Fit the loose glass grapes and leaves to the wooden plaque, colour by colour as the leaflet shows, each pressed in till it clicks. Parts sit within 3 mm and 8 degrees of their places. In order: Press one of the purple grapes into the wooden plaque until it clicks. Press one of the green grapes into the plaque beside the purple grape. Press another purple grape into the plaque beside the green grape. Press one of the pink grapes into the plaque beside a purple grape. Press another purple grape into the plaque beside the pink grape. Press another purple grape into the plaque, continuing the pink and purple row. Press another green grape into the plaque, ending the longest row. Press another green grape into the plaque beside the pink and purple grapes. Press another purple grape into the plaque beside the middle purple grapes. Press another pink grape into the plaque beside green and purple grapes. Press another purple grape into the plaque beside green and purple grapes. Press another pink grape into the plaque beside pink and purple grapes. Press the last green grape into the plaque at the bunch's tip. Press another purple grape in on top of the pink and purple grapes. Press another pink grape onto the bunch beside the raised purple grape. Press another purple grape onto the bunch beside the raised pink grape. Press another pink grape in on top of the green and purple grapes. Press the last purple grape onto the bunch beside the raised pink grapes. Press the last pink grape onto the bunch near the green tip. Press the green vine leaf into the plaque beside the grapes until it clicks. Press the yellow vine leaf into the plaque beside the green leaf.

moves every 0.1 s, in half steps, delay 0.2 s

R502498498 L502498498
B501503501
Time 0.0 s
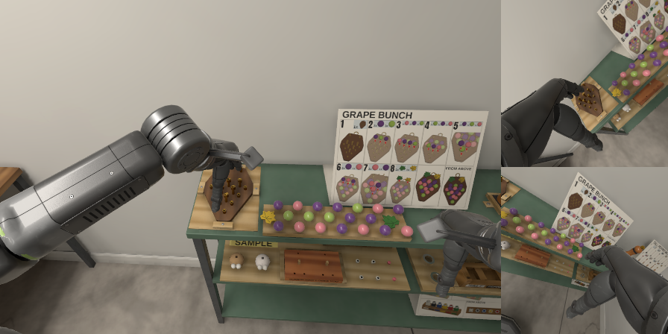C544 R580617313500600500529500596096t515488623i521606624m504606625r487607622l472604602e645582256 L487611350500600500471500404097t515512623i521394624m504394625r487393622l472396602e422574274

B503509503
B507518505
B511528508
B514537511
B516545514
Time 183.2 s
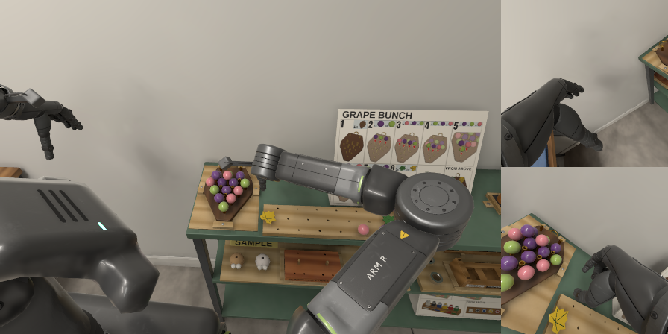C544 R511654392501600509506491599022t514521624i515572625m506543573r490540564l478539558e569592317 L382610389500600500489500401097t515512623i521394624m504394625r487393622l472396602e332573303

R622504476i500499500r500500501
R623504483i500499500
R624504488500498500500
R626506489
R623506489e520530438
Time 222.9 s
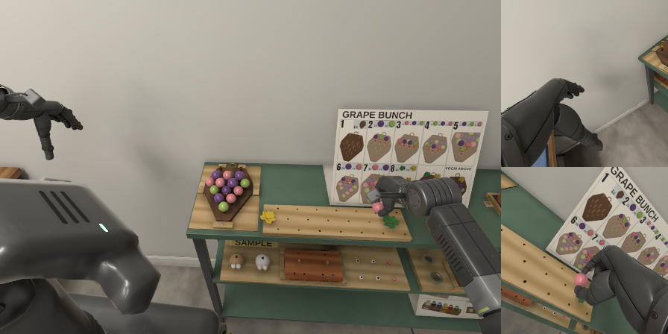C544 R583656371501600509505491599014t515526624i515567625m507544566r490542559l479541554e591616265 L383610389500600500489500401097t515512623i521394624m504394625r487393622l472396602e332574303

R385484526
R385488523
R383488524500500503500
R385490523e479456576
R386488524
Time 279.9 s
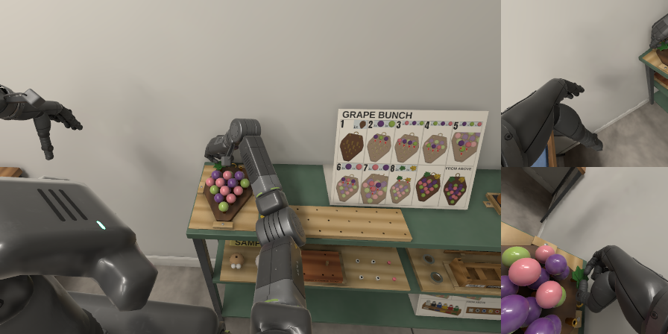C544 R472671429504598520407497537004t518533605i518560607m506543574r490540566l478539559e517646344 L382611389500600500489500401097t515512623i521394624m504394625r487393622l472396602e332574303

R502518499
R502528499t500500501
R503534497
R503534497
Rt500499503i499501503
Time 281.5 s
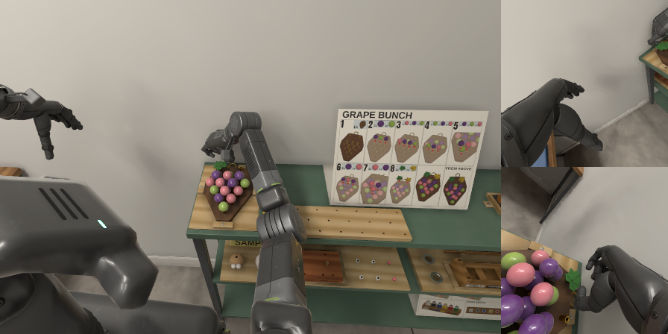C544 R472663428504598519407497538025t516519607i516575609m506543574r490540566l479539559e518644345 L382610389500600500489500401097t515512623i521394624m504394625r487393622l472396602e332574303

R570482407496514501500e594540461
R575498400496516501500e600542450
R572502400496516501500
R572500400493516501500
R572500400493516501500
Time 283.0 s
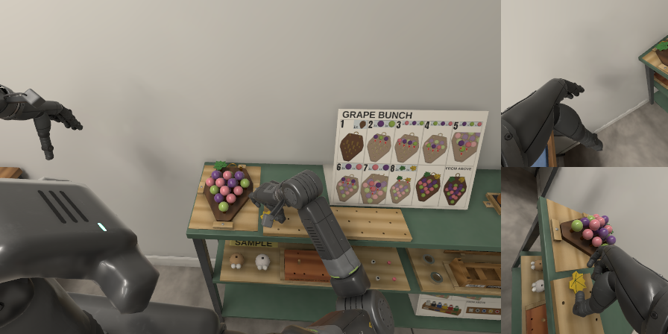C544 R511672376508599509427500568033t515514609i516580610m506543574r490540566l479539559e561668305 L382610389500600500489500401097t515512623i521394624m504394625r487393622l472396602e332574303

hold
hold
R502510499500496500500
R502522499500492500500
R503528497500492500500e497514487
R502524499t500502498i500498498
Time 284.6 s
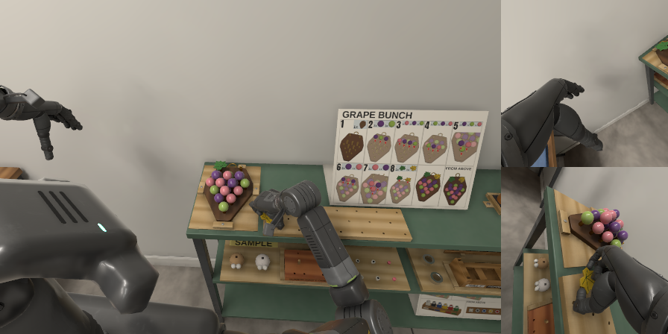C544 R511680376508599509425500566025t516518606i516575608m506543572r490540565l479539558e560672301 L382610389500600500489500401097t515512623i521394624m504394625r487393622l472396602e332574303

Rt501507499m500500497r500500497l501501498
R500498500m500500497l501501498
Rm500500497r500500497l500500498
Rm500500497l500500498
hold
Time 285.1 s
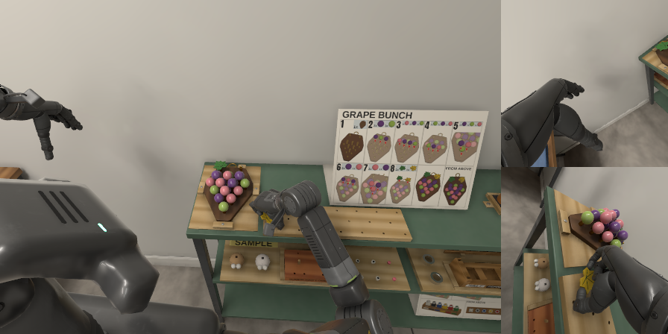C544 R511680376508599509425500566025t516519606i516574607m506543568r490540561l479540555e560672301 L382610389500600500489500401097t515512623i521394624m504394625r487393622l472396602e332574303

Rm500500497r500501498l500501498
R502498499
R502496499
R502492499m500501499r499501499l500501499
R502486499
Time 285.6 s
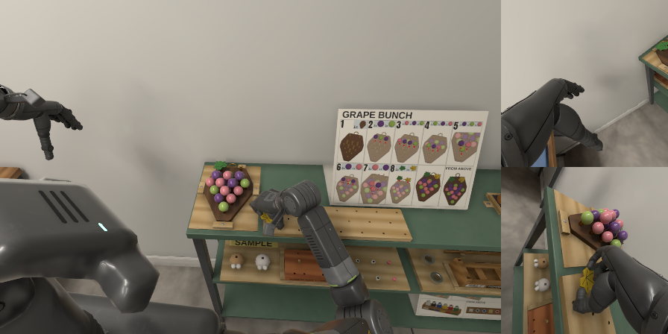C544 R511680376508599509425500566025t516519607i516574607m506543564r491541558l479541552e560672301 L382610389500600500489500401097t515512623i521394624m504394625r487393622l472396602e332574303

R502480499
R498472501m500501500r500501499
R497464505
R493454514
R491442523
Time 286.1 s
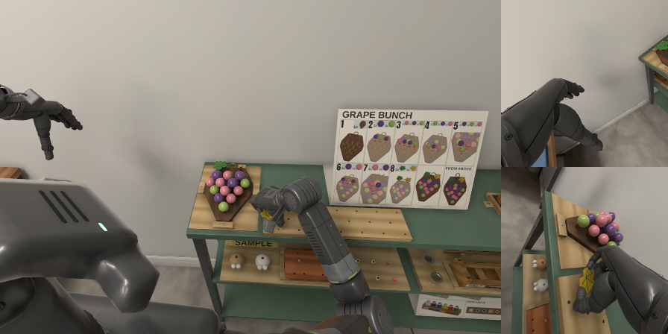C544 R511676376508599509425500566025t516519607i516574607m506545563r490542556l478541551e560670302 L382610389500600500489500401097t515512623i521394624m504394625r487393622l472396602e332574303

R485428537
R478420551500502500500
R470436569
R463460585
R456484596500502500500
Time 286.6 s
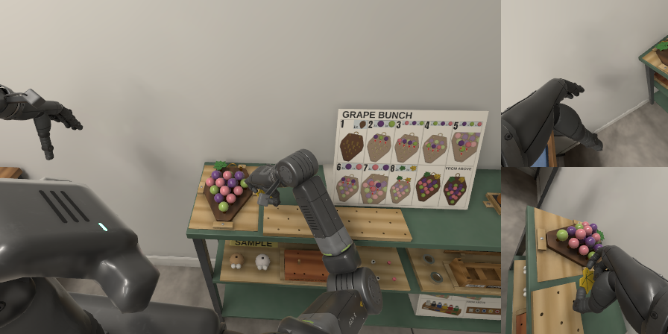C544 R507660385508599509425500566026t516519607i516574607m506545563r490542556l478541551e557663316 L382610389500600500489500401097t515512623i521394624m504394625r487393622l472396602e332574303

R456494599
R456498599503504500500
R456498599
R458500595
R461504589503502500500
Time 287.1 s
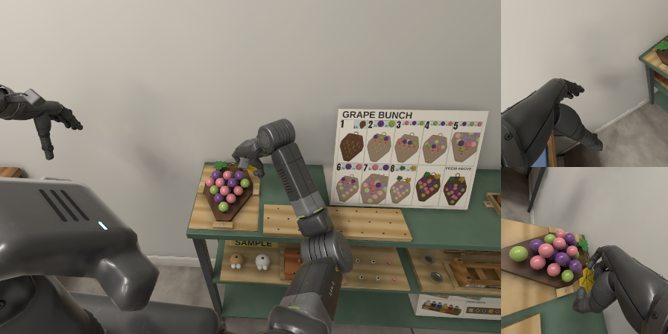C544 R496657409508599508426501568026t516519607i516574607m506545563r490542556l478541551e543653333 L382611389500600500489500401097t515512623i521394624m504394625r487393622l472396602e332574303

R471510567
R481514543503502500500
R493510519
hold
R502500499t499507498r500501499
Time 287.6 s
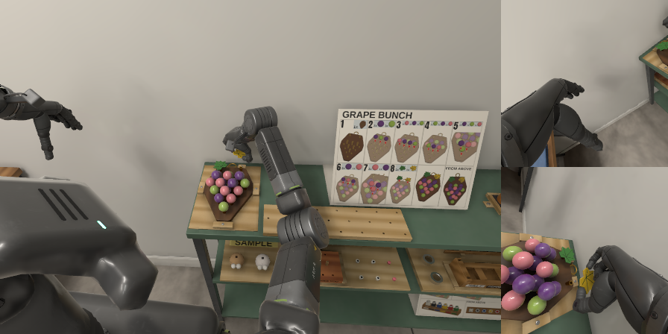C544 R489659426508599508427501569026t516519607i516574607m506545563r490542556l478541551e530644342 L382611389500600500489500401097t515512623i521394624m504394625r487393622l472396602e332574303

R503500497
hold
R500506497502500499500
R499524493506498498500
R501540492507498496500
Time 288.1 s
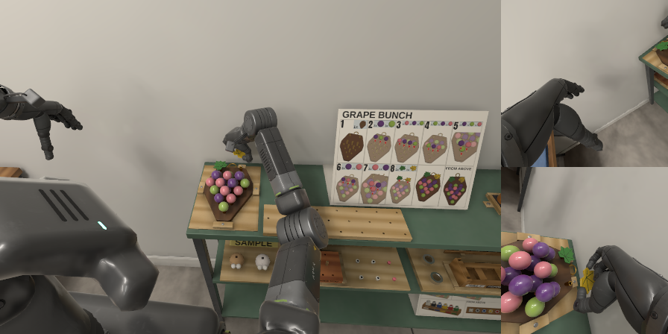C544 R489660426508599509427500569025t515519606i516574608m506545563r490543556l478541551e529644342 L382610389500600500489500401097t515512623i521394624m504394625r487393622l472396602e332574303

R502546493506498498500
R503542497
R502534499
R502526499
R502518499
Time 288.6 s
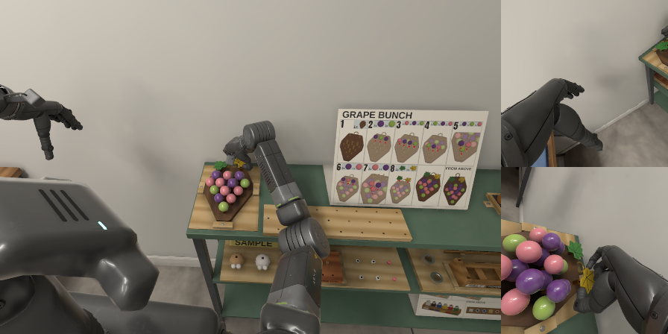C544 R488669425510599513426499568025t515519606i516574608m506545563r490543556l478541551e531651339 L382610389500600500489500401097t515512623i521394624m504394625r487393622l472396602e332574303

R502514499
R504510499
hold
R502500499
R502500499
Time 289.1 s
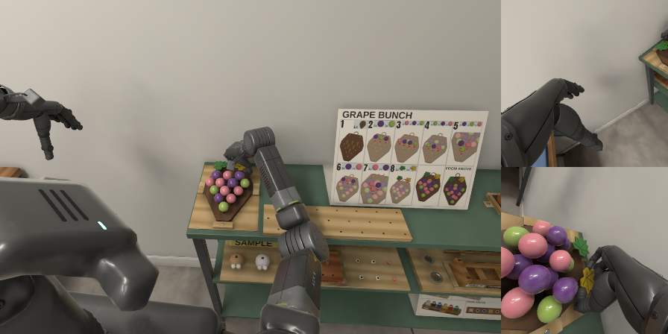C544 R489674426510599513427499568025t515519606i516574608m506545563r490543556l478541551e530653338 L382610389500600500489500401097t515512623i521394624m504394625r487393622l472396602e332574303

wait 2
Rt500503500i500496499
Rt500500501i500499500
Rt499499500i500501500
Rt499498500i500501500
Ri500502500
Rt500498501i500502500
Rt500498501
hold
R503494497t501500500i500501500m500499503r500498502l500499501
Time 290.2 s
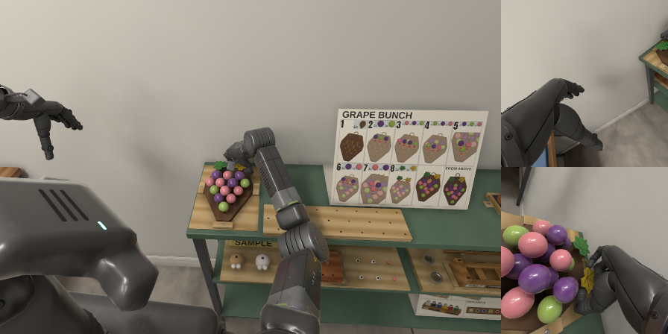C544 R489674426510599513427499568031t515516607i516578608m506545563r490543556l478541551e530653338 L382611389500600500489500401097t515512623i521394624m504394625r487393622l472396602e332574303

R503488497501500502500m500500506r500499504l500499503
R504482502503500503500t501500500i500499499m500499511r500498510l501498508
R511478509t501505500i501494498m500499507r500499507l501499506
R513482509t500501500i500498500m500499505r500499506l500499505
R508490506501500502500t501506498i501495499m500500499r499500500l500500501
R503498500t500499499i499502501m500500501r500500501l500500501
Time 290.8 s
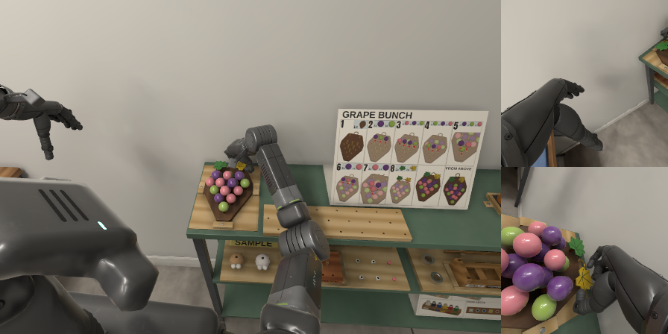C544 R490671427509599514427497568026t516518607i517575606m506544573r490540564l479539558e531652338 L382610389500600500489500401097t515512623i521394624m504394625r487393622l472396602e332574303

hold
Rt501503500i500496501
Rt501510500i501489501
Rt501511500i501488500
Rt501508500i501495500
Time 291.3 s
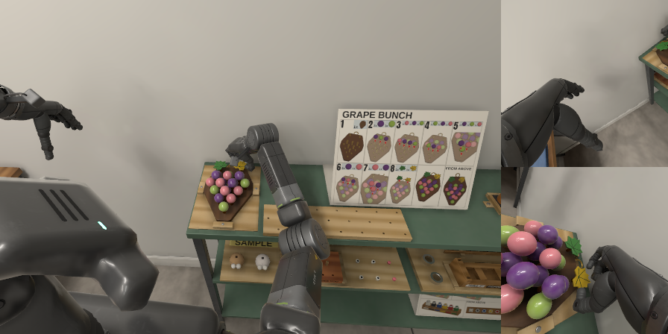C544 R490671428508599514427497568023t516520606i517573608m506543574r490540566l479539559e531651339 L382611389500600500489500401097t515512623i521394624m504394625r487393622l472396602e332574303

Ri501496500
Rt500498500i501497499
Rt500502497i502489495m500500498r500500498l500500499
Rt500499500i500499500m500500501r500500501l500500501
Rt500502500i499500501m500500501r500500501
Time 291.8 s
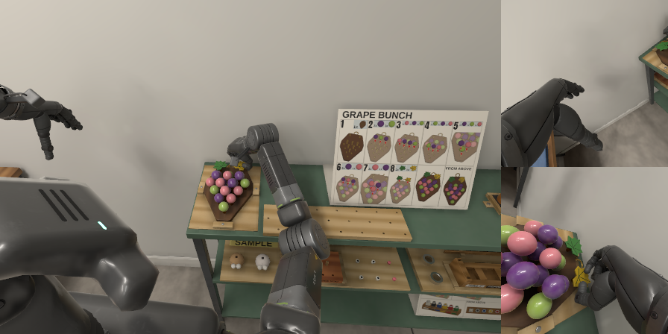C544 R490671428509599514427497568008t517529606i518562607m506543574r490540566l479539559e531651339 L382611389500600500489500401097t515512623i521394624m504394625r487393622l472396602e332574303

Rt501508498i500496499m500500499r500500499l501500499
R502500499t500502501i499502501m500501500r499500500l501500500
R502508499t500500501m500500501
R500514497m500500501r500500501l500500501
R502516496
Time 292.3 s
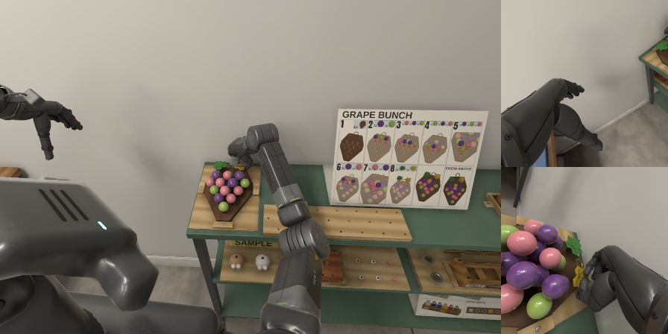C544 R490671428509599514427497568002t518534605i518559607m506544573r490540565l479539559e531651339 L382611389500600500489500401097t515512623i521394624m504394625r487393622l472396602e332574303

R502524496
R503532497
R503534497t501498502
R503534497i500502502
Rt501497503
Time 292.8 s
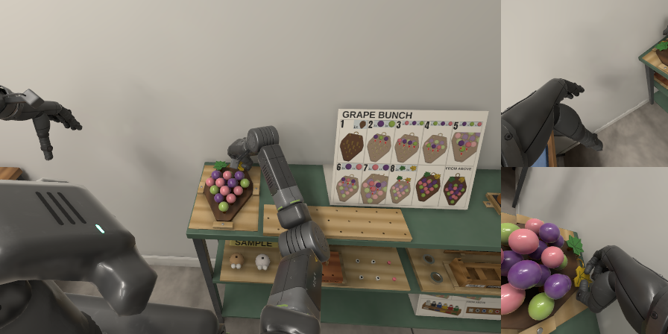C544 R490672428508598516427495568003t517534605i518561606m506543574r490540566l479539560e531652338 L382610389501600500489500401097t515512623i521394624m504394625r487393622l472396602e332574303

Ri499502503
Rt501497504i499502504
R503532497496502498500t501499502i500501502
R503532497496512498500t501503501i500498501m500500498r500500498l500500498
R503532497497522497500t501505500i500496500m500500497r500500497
R503532497497530497500t501504500i500497500m500500497l501500497
R505530496497530497500t501501501m500500497r500500497l501501497
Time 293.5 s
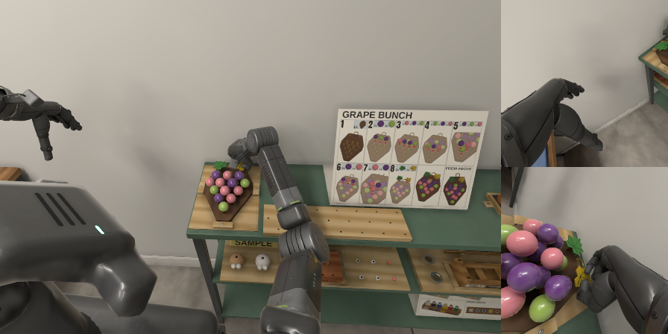C544 R490672428508599515430495571001t517535604i518560605m506543573r490540565l479539559e531653338 L382610389500600500489500401097t515512623i521394624m504394625r487393622l472396602e332574303

R507530496496522498500t501498502i500500502m500500497r500500497
R507528496t501497503i499502503m500500497r500500497l500500498
Rt501496504m500500497r500501498l500500498
Rt501495504i499503504
Rm500500501r500501500l500500501
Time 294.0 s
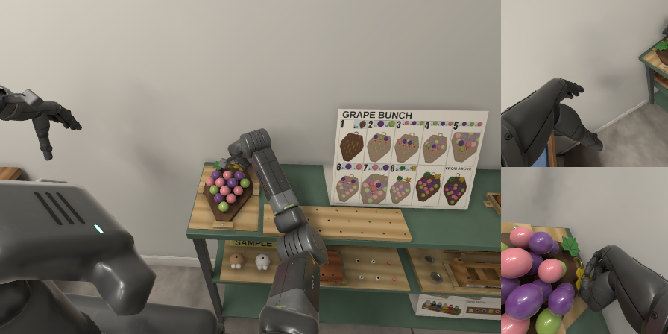C544 R490673428510599514443495582000t517539602i519557603m506544568r490540560l479540555e530655337 L382610389501600500489500401097t515512623i521394624m504394625r487393622l472396602e332574303

R507518496t501493504i499505504r500500501
R507502496t499488506i498511505m500500502r500500502
R507490496497498497500t498482505i497518504m500500502r500498503l500500502
R506486498499494498500t497482504i497518502m500500506r500498504
R503486497500488500500t498485502i498514500l500500502
R500490494500482500500t499491500i499505500r500500502l500500502
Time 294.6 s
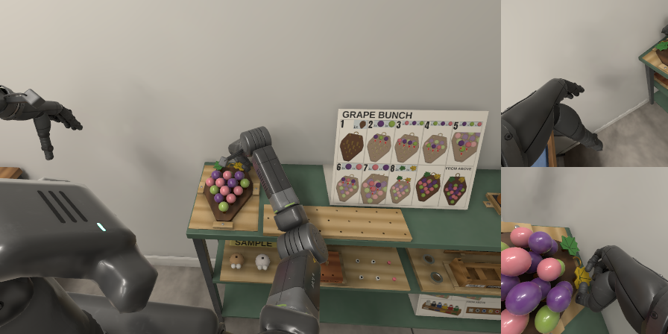C544 R490672427511599512442497581016t516526607i517571608m506543570r491540563l478540556e530654338 L382611389500600500489500401097t515512623i521394624m504394625r487393622l472396602e332574303

R499494493499476498500t500497499i500501500
R498498494499474498500t501500499r500501501
R498498494499474498500l501499501
R496500493499476498500t501500500
R496498493500476500500
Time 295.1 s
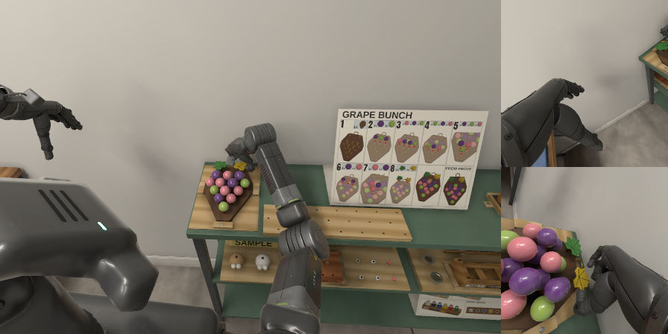C544 R490670427510599513429498570030t515516607i516579608m506543574r491540566l478540559e531652339 L382610389500600500489500401097t515512623i521394624m504394625r487393622l472396602e332574303

R498498494500474500500
R499498496500480500500
hold
hold
hold
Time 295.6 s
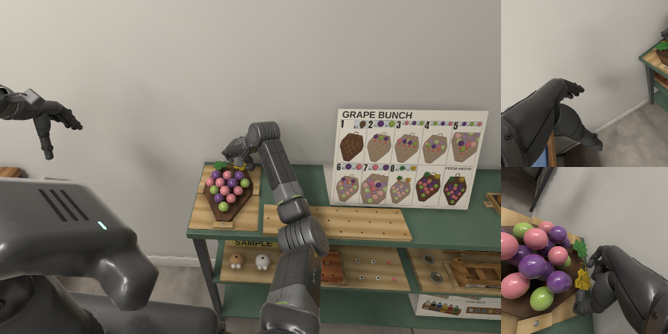C544 R489670426508599515417499555031t516515607i516579608m506543574r491540566l479539559e530650340 L382610389500600500489500401097t515512623i521394624m504394625r487393622l472396602e332574303

R502508496
R500518494
R502522496
R503514497500498500500
R503508497
hold
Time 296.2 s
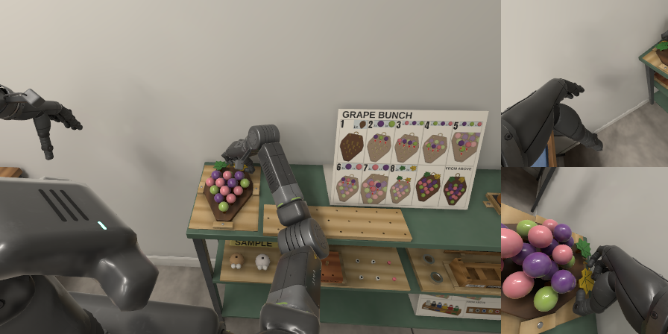C544 R488673425508599514417499555031t516515607i516579608m506543574r491540566l479539559e530651339 L382610389500600500489500401097t515512623i521394624m504394625r487393622l472396602e332574303

hold
Rt500503499i500497500
Rt501508499i501491500
Rt502512499i502488500
Rt501506500i500496500
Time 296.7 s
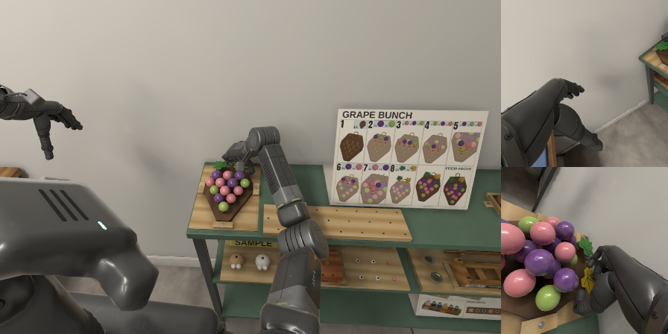C544 R489675425508599514416499555028t516517607i516577608m506543574r491540566l479539559e530652339 L382610389500600500489500401097t515512623i521394624m504394625r487393622l472396602e332574303

Rt500504499i500496498m500500498r499500499l500500499
Rt500509497i501490495m500500497r500500497l500500498
Rt501514496i503486494m500500497l501500497
Rm500500497r500500497
Rt501515496i502486495m500500497r500500497l501501497
Rm500500497
Rt501514496m500500497r500500497l500500498
Rm500500497r500500497l500500498
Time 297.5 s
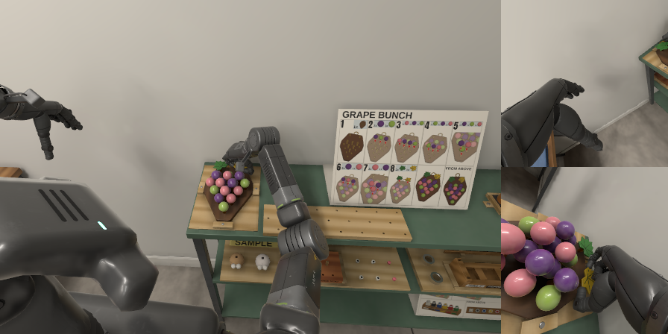C544 R489675425508599514416499555023t516520606i517573607m507544570r490540562l480539556e530652339 L382610389500600500489500401097t515512623i521394624m504394625r487393622l472396602e332574303

R502496499500506500500
R500496500500514500500m500500497r499501498l500501498
R500496500500520500500
R500496500500522500500
R501496502501522502500m500501498r500501499l500501499
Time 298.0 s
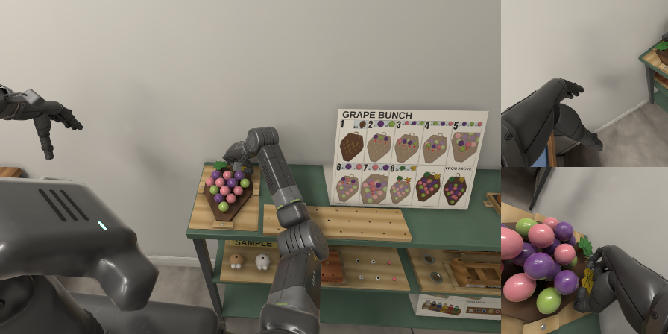C544 R489675425509599514419499559023t516520606i517573607m507544565r490540558l479540552e530652339 L382610389500600500489500401097t515512623i521394624m504394625r487393622l472396602e332574303

R501496502501524502500
R501496502501520502500
Rr500501499
Rt501512497i501491498
R502498499500502500500t501507499r500502499
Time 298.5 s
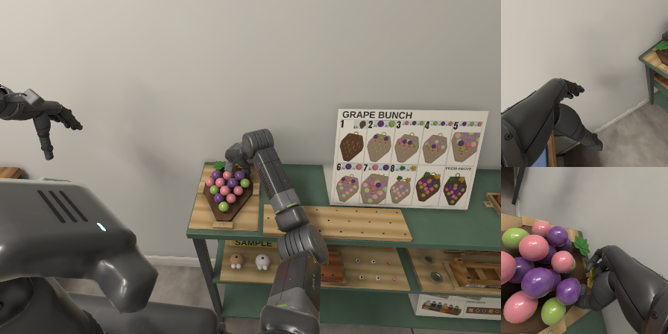C544 R488675425511599513430498571009t517530604i518563604m507545563r490541557l478541551e530654337 L382610389500600500489500401097t515512623i521394624m504394625r487393622l472396602e332574303

Rt501506499i501495500
Rt501506499i501494499
Rt501505498i501494499
Rt500503500i500496501
Rt500501501i500498502
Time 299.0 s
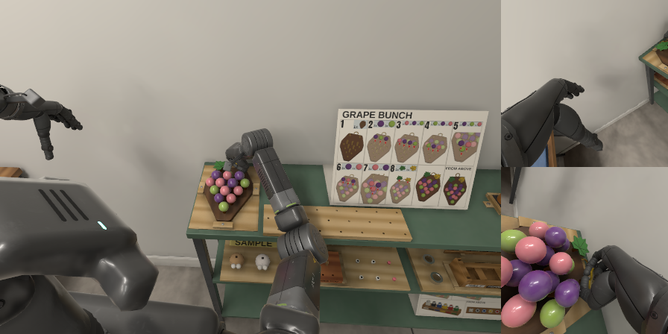C544 R488675426511599512431499572000t519541602i520555603m507545563r490543556l478541551e530654338 L382610389500600500489500401097t515512623i521394624m504394625r487393622l472396602e332574303

R502496496t499498503i499501503l500501499
Rm500500501r499500501l500500501
Rm500500503r500499502
Rt499500500i500499500m500499504r500499503l501499503
Ri500499500m500499504r500499503
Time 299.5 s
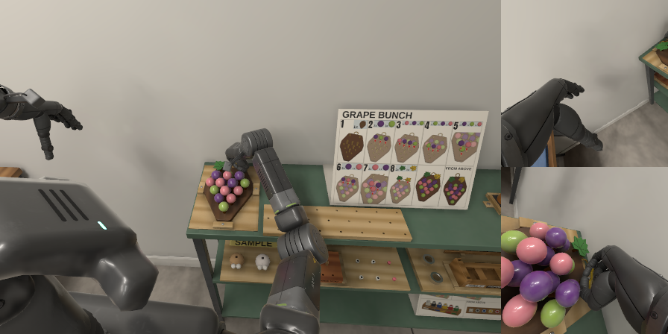C544 R488674425511599512431499572000t518540605i519555607m507545563r490543556l478542551e530654337 L382611389500600500489500401097t515512623i521394624m504394625r487393622l472396602e332574303

Rt500499501i500500501m500500503r500499503l501499503
Rm500500503r500499503
R502500499t500498501i500503501m500500503r500499503l500499502
Rt500494500i499506500m500500503l500499502
R502500499i499506500r500500502
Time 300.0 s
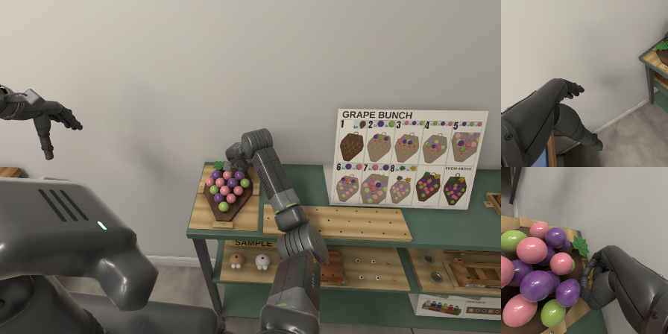C544 R488674425511599512431499572000t518539606i519555608m507544569r490541561l479540555e530654337 L382611389500600500489500401097t515512623i521394624m504394625r487393622l472396602e332574303

Rm500499503r500499503l501499503
Rt500497501i500502500m500499503r500500502l500500502
Ri500501500m500500502r500500502l500500502
Rm500501502
Rr500500501
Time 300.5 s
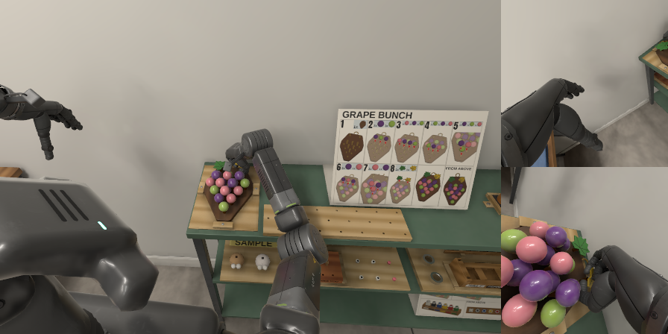C544 R488675426511599512431499572004t518533606i518562608m507543573r490540565l479539559e530654337 L382611389500600500489500401097t515512623i521394624m504394625r487393622l472396602e332574303

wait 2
Rm499500500
R502500499
R500502497t499500499
Rm500500501
hold
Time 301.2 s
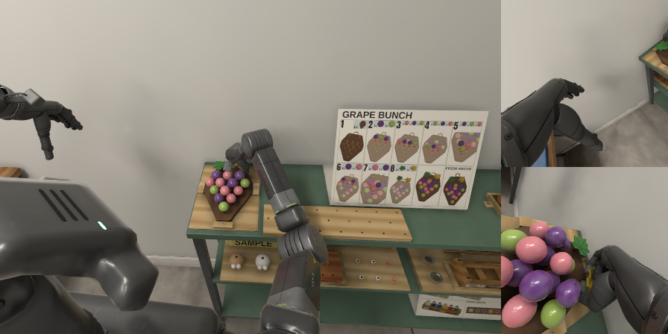C544 R488675426511599512431499572006t518532607i518562608m506544574r490540566l479539559e530654337 L382611389500600500489500401097t515512623i521394624m504394625r487393622l472396602e332574303

hold
R503500497
R503502497
R504502499
R503502500t500500501
hold
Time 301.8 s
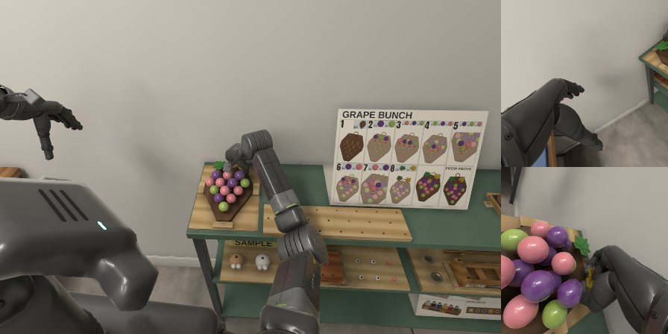C544 R488675425511599512431498572006t517532606i518562608m506543574r490540566l479539559e530655337 L382611389500600500489500401097t515512623i521394624m504394625r487393622l472396602e332574303

Ri499500500
Rt500501500
Rt500501499
Rm500500502
R503498497500496500500
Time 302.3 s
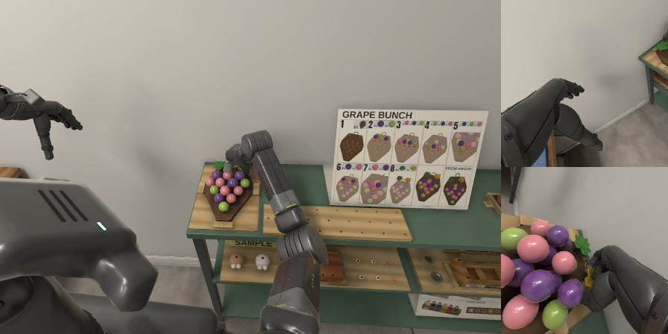C544 R488676426511599512431499572006t517531607i518562608m506543574r490540566l479539559e530655337 L382610389500600500489500401097t515512623i521394624m504394625r487393622l472396602e332574303

R503498497500488500500i500500499
R503498497500486500500t500495501i499506499
Rt499488500i498513499m500501502
Rt498482500i497519498
Rt497484499i498516498
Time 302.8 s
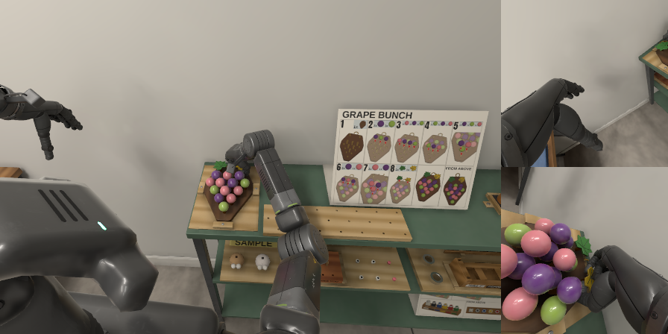C544 R488676426510599513426499568010t518529607i517566608m506543574r490540566l479539559e530654337 L382611389500600500489500401097t515512623i521394624m504394625r487393622l472396602e332574303

Rt499492499i499508499
Rt500499500i500499501
Rt500502499i500495501
Rm500499500
Rt500501500i500498501
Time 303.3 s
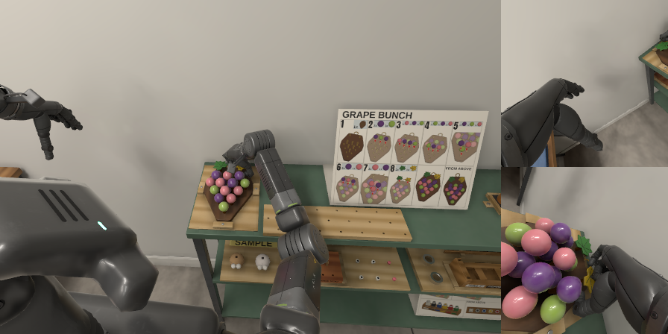C544 R488676426510599513426499567033t516514607i516581607m506544575r490540566l479539559e530654337 L382611389500600500489500401097t515512623i521394624m504394625r487393622l472396602e332574303

hold
Rm500500499
hold
R503496497
R504492499
R503488500
R504484502
R503480500
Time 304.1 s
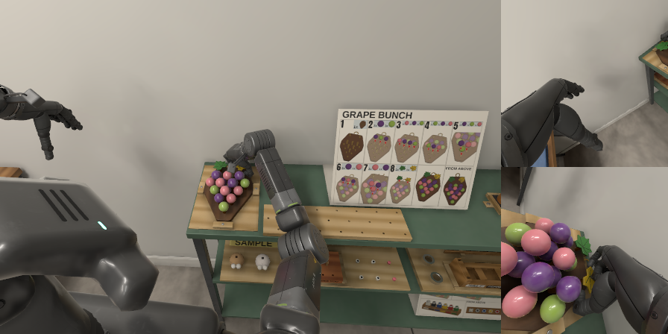C544 R489675426510599513426499567030t516515607i516578608m506543574r490540566l479539559e530654337 L382611389500600500489500401097t515512623i521394624m504394625r487393622l472396602e332574303

R503476500
R502476499
R500478497
R502486496
hold
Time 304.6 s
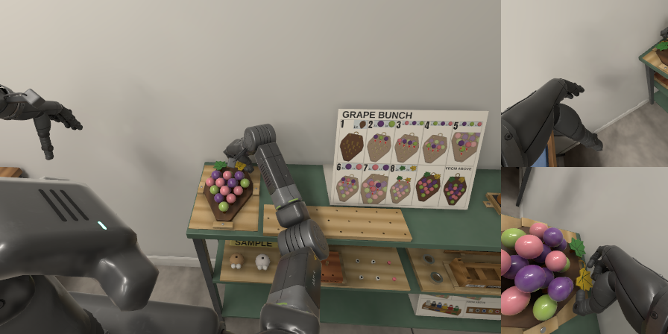C544 R489671426510599513426499567030t516515607i516578608m506543574r490540566l479539559e530652339 L382610389500600500489500401097t515512623i521394624m504394625r487393622l472396602e332574303

hold
R502498499
hold
R503496500501500502500t500501500i500499500
R507496502503500503500t501506500i501494499m500500498r500500499l500500499
R510496505t501504499i501496500m500501500r500500501l501500500
R510498505t501507498i501493498m500500499r500500499l500500499
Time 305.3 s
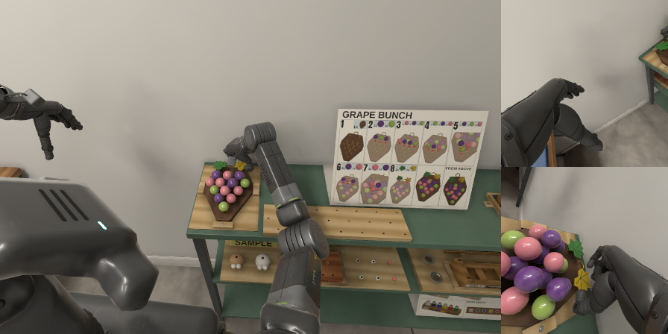C544 R489670426510599514426498567029t516516607i516578608m506543574r490540566l479539559e530651339 L382611389500600500489500401097t515512623i521394624m504394625r487393622l472396602e332574303

R508496503501500502500t500500499i500501500m500500501r500500501l500500501
Ri500501500
hold
hold
Rt500504500i500495500
